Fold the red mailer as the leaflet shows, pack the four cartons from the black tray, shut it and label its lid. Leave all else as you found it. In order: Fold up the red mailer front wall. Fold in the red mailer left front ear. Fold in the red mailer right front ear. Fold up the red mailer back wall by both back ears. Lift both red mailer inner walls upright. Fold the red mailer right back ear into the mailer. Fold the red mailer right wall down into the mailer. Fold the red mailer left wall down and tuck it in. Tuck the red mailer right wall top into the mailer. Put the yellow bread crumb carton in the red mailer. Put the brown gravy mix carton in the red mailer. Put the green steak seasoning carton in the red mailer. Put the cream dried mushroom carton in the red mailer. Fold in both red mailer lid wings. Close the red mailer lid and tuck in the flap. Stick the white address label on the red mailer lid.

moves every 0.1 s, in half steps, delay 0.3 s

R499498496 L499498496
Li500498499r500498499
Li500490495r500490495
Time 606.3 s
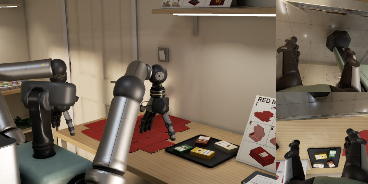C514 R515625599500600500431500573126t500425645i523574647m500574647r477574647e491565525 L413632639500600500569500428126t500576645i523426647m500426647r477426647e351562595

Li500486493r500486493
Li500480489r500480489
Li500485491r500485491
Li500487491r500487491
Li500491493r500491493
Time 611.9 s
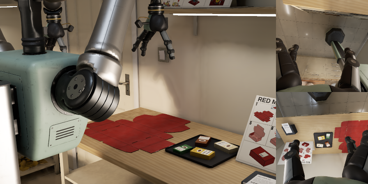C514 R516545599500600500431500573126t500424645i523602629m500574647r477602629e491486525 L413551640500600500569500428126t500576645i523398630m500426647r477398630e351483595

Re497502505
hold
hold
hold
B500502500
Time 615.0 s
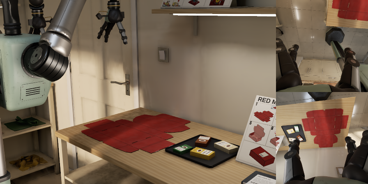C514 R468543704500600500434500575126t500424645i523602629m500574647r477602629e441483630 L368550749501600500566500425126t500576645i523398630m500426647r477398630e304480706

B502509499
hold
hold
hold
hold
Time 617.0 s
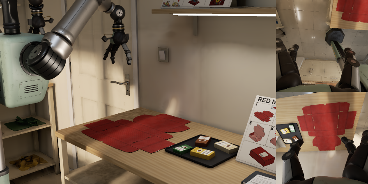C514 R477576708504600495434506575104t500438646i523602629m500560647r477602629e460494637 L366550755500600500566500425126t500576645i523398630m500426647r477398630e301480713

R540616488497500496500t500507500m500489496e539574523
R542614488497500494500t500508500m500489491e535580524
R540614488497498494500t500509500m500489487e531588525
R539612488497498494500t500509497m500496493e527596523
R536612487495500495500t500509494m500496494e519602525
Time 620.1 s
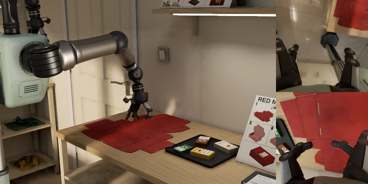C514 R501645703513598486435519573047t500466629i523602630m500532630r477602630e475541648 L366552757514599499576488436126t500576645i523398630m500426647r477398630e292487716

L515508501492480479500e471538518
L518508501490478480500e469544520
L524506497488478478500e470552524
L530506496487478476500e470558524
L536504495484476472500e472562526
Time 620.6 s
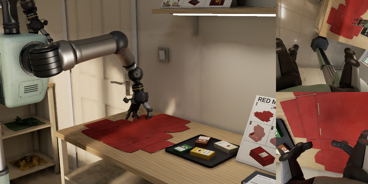C514 R501645703513598486435519573047t500466629i523602630m500532630r477602630e475541648 L370554759531595496582471451126t500576645i523398630m500426647r477398630e283497720

L541502490481476473500e477566529
L542502486477476476500e486564531
L540512484470474481500e491556528
L529526482464470491500e498540521
L519540480459468500500e501530516
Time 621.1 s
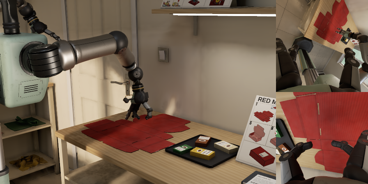C514 R501645703513598486435519573047t500466629i523602630m500532630r477602630e475541648 L381556757556582489580443481126t500576645i523398630m500426647r477398630e276514727

L510544478456466506500e502520512
L508548476453464511500e503518514
L507550472451462511500e504518511
L508552470450462514500e502520512
L506550468448462516500e502520512
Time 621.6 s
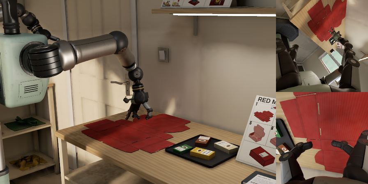C514 R501645703513598486435519573047t500466629i523602630m500532630r477602630e475541648 L386566753560577476580446525126t500576645i523398630m500426647r477398630e275523731

L507550464447462518500e503522514
L508548460445462519500e505522513
L508546458445462521500e507524513
L505546454444462525500
L505544450442464527500
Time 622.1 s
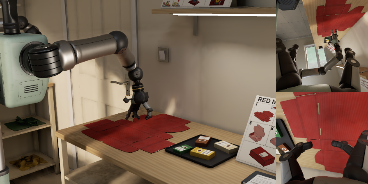C514 R501645703513598486435519573047t500466629i523602630m500532630r477602630e475541648 L388582743560569459565488575126t500576645i523398630m500426647r477398630e275528733

L507540450442466527500
L506540448441466530500
L503538444439466534500
L503536442438468536500e505532513
L505536440436470539500e509538517
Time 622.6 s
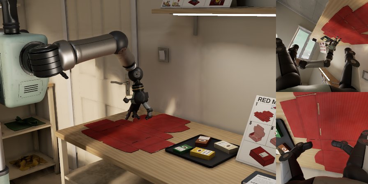C514 R501645703513598486435519573047t500466629i523602630m500532630r477602630e475541648 L390593732560558445536541584126t500576645i523398630m500426647r477398630e276534735

L506536436435472543500e514540520
L506538434436474547500e516538521
L505538430434476549500e516542521
L504534428437478551500e518542519
L502530426437482553500e520540521
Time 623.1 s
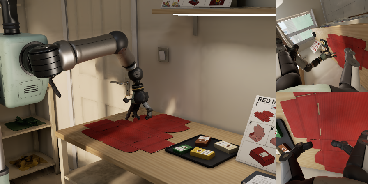C514 R501645703513598486435519573047t500466629i523602630m500532630r477602630e475541648 L392603715558542431490588546126t500576645i523398630m500426647r477398630e279542739

L498524427439486553500e523536516
L496524425440488557500
L494520428444490558500
L492516428444492560500
L492516426448496559500e528534519
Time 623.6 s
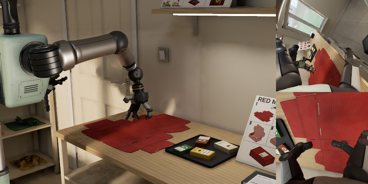C514 R501645703513598486435519573047t500466629i523602630m500532630r477602630e475541648 L392612695554525420442580486126t500576645i523398630m500426647r477398630e284552744

L503526422466506547500e553538531
L522536433502518520500e577540540
L531542447526528497500e592532543
L528544456536534487500e599526540
L523546463541534482500e600516534
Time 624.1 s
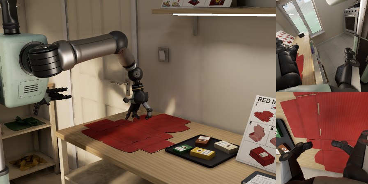C514 R501645703513598486435519573047t500466629i523602630m500532630r477602630e475541648 L394620674541520411414542470126t500576645i523398630m500426647r477398630e295562750

L517544472543534481500e601500529
L511544482543536481500e603488525
L511544492544538483500e601484519
L511542502544538483500e596482512
L511540512544538483500e595468508
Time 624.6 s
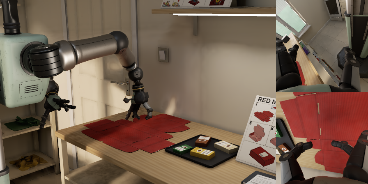C514 R501645703513598486435519573047t500466629i523602630m500532630r477602630e475541648 L399632667519546413419557513126t500576645i523398630m500426647r477398630e322564759

L508536521544538483500e590462503
L510532529544538483500e589458497
L513528534542536484500e580460493
L514524542542536484500e575458489
L515518546542536486500e574454484
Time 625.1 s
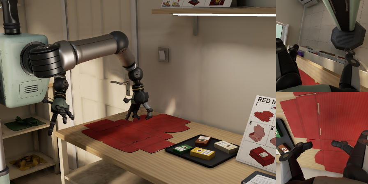C514 R501645703513598486435519573047t500466629i523602630m500532630r477602630e475541648 L401643672500576435442553562126t500576645i523398630m500426647r477398630e347556761

L517510548539534488500e568456481
L520506551537532489500e561454478
L520502551537530489500e555458477
L520498549535530491500e552460476
L521494547531528492500e546460475
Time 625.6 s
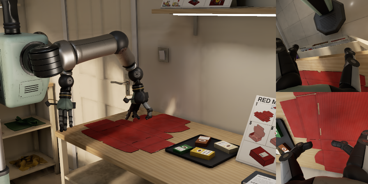C514 R501645703513598486435519573047t500466629i523602630m500532630r477602630e475541648 L406648686495595468473530592126t500576645i523398630m500426647r477398630e365544757

L521492545529524492500e542464474
L520488541527522495500e536468477
L519486537524520495500e532472475
L517488533522518496500
L514488530520516496500
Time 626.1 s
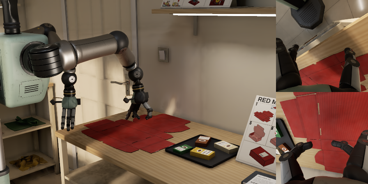C514 R501645703513598486435519573047t500466629i523602630m500532630r477602630e475540648 L412647701498600500501500600126t500576645i523398630m500426647r477398630e377534751

L512488522516512497500
L510488518514510497500
L507490513510508498500
L503494507506506499500
L502496502
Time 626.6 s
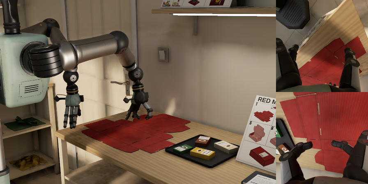C514 R501645703513598486435519573047t500466629i523602630m500532630r477602630e475541648 L416644709502599515513485598126t500576645i523398630m500426647r477398630e382529746

L500498500502500500500
hold
hold
hold
hold
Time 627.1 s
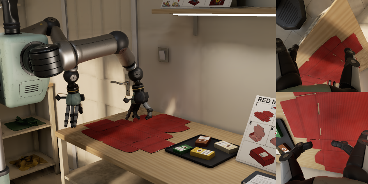C514 R501645703513598486435519573047t500466629i523602630m500532630r477602630e475541648 L417643710503598517515483597126t500576645i523398630m500426647r477398630e383528746

L499498496
L497496494
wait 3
R500518500 L499514484505512493500t500498500m500503500e517506491
R504536501 L496530468510524486500t500494500m500506500
R506546499e490556512 L494536460511528484500t500491500m500509500
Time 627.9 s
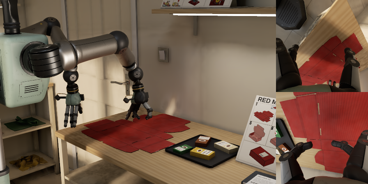C514 R501645703513598486435519573047t500466629i523602630m500532630r477602630e475541648 L417643710503598517515483597126t500576645i523398630m500426647r477398630e383528746

R506542499 L496532460511528484500t500490500m500510500
R504544497 L496532460511530484500t500490500m500510500
R502542500500500498500 L494534460511530482500t500492500m500510500
R500532500 L492534461511528482500t500493500m500511500
R500522500e485538509 L493534463511528484500t500494500m500511500
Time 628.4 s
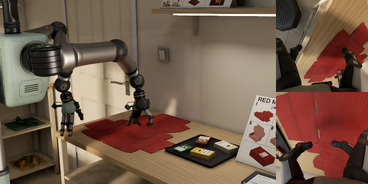C514 R503658704512598486435519574047t500466629i523602630m500532630r477602630e473552650 L416653699524594524537468587104t500563646i523398630m500440647r477398630e395536738

R500516498 L495534462511528484500t500494499m500511499
R499518494 L494534460511528484500t500493499m500511495
R499514496 L497532462511528484500t500492499m500511490
R497514496 L495530464509526484500t500492500m500511487
R497514496i500501499r500501499 L495520476506516489500t500491497m500504493
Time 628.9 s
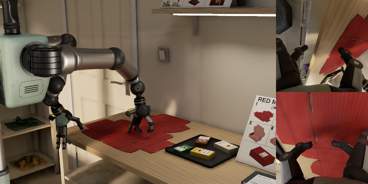C514 R503664704513598486435519574047t500466629i523602630m500532630r477602630e470559652 L415662691543587525551454573081t500555645i523398630m500456645r477398630e409552724

Ri500501499r500501499 Lt500491494m500504493
R495510497 L498500500t500491491
Ri500501499r500501499 Lt500491488
Lt500495493
R488508490i500501499r500501499 Lt500497495
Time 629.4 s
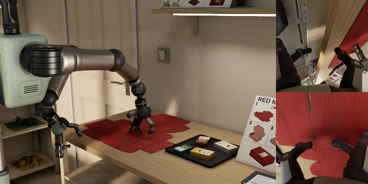C514 R504665704511599488434516574047t500466629i523604628m500532630r477604628e471560651 L415666686553582523555447564056t500542640i523398630m500467632r477398630e413562715

R475508478 Lt500498497
R465510468493502497500 Lm500501500
R462510463i500499501 Lt500498502i500501500m500506498r500501500
R460508463i500497502r500498501 Lt500500501i500499499m500499500r500499499
R462508463r500497502 Lt500500499m500499500
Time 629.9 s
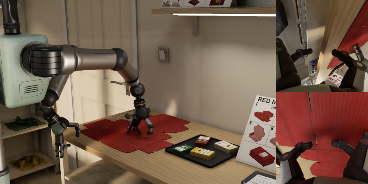C514 R500666701511599488436516575047t500466629i523607625m500532630r477606625e475558648 L415666686552582523555447564048t500534630i523398630m500468631r477398630e413562715

R462508463i500496503r500497503 Li500496496m500497501r500496496
R462508461i500496503r500497502 Lt500500498i500497497r500497497
R462508463i500496503r500497502
R464510462i500496503r500497502 Li500497497r500497497
R462510461i500496503r500496502e500498498
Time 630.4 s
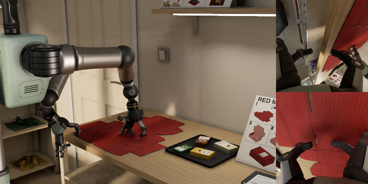C514 R492665694511599489436516575047t500466629i523605627m500532630r477605627e483555640 L415666686552582523555447564048t500534630i523399631m500468631r477399631e413562715

R462510461i500496502r500498501
R469510465i500498500r500499500
R481510477i500499499r500500499
R491512485i500500498r500501498
Ri500501498r500502497
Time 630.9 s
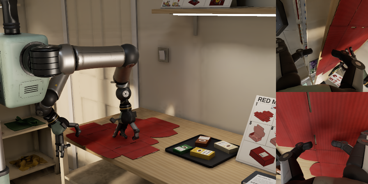C514 R483665686510599489436515575047t500466629i523603629m500532630r477602629e487553634 L415666686552582523555447564048t500534629i523399631m500468631r477400631e413562715

Ri500502497r500502496
Ri500502496r500503496 L496502503500502500500
R494512491i500501497r500503495 L499514515500504500500e472480556
R493514493i500502497r500503496 L505520526500504500500e461466573
R493514493i500502496r500503495 L515512526e462460564
R493516493i500503496r500504495 L522502520498502500500e466460554
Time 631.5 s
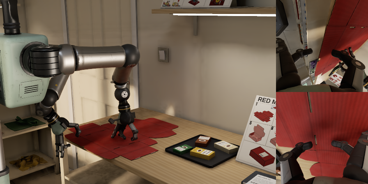C514 R483665686510599489436515576047t500466629i523605627m500532630r477605627e487553634 L416667687552582523556447563048t500534629i523399631m500468631r477400631e411561720

R493518493i500503495r500504494 L526496517e464468546
R493516495i500502496r500503495 L523492516498502502500e465474541
Ri500501497r500502496 L516472509498502509500e465472541
Ri500501498r500502497 L511456506495504515500e457462543
Ri500500499r500500498 L514450510494504522500e455456541
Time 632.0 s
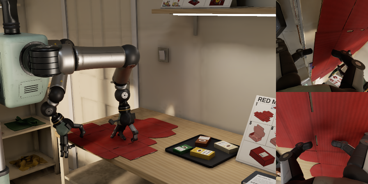C514 R483667685510599489436514575047t500466629i523608623m500532630r477608623e487554633 L421669694553582522557447562048t500534629i523399631m500468631r477400631e400554735

R495512495i500499500r500500498 L521452514494504523500m500503499e458460537
Ri500498501r500500498 L531458523495502525500m500506498e463468530
Ri500497501r500500498 L538464529495502525500m500509497e470474522
Ri500497502r500500499 L541474535496502523500m500511497
Ri500496503m500501501r500500499 L543486534496500521500m500513497
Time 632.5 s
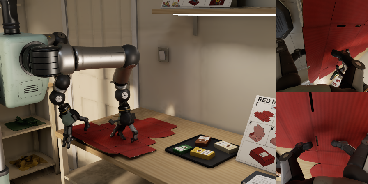C514 R483666686509599490435514575047t500466629i523611620m500532630r477609622e487554633 L425659696538591516568461562055t500534629i523399631m500461632r477400631e390544744

Ri500496503r500500499 L547496534496498523500m500513497
Ri500496503r500499499 L548502536496498523500m500513496
Ri500496503r500499499 L541512533495500517500m500512496
Ri500496503r500499500 L536520528494500513500m500512496
Ri500496503r500499500 L527522523494498511500
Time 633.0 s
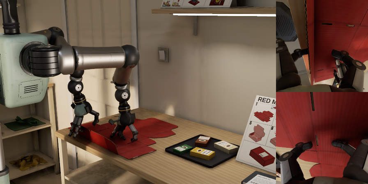C514 R483667686510599489436514576048t500466629i523610622m500532631r477609622e487554634 L437656706515598511575481563051t500534629i523399631m500465631r477400631e389540744

Ri500496503r500499500 L520520519495498507500
Ri500496503r500499500 L510514510
Ri500496503r500499500 Lm500507499
Ri500496503r500499500 L503504504
Ri500495503r500499500 Lm500506500
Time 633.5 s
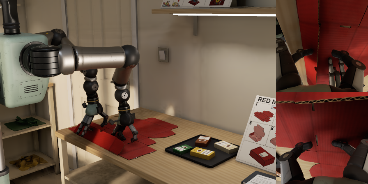C514 R483667686510599490436514576048t500466629i523609622m500533631r477609622e487554634 L443660711507600505577491563046t500534629i523399631m500470628r477400631e391543743

Ri500495503r500499500 L498500500
Ri500495504r500498500 L484482489507498493500m500506501
Ri500495504r500498500 L467462478511498484500m500505501
Ri500495504r500498500 L454446474511500482500m500503501e476458513
Ri500495504m500499500r500498500 L445440478505498485500m500501500
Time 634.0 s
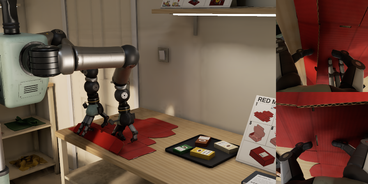C514 R483667686510599490436514576048t500466629i523609622m500533631r477609623e487554634 L442659710508600506577490563045t500534629i523399631m500471629r477400631e390542743

Ri500495504r500498500 L437450490500488492500
Ri500495504r500498500 L435464498496476499500m500497500
Ri500495504 L436482498489462504500m500495500
Ri500495504r500499500 L442496495485452509500
Ri500495504r500499500 L444502495486448511500
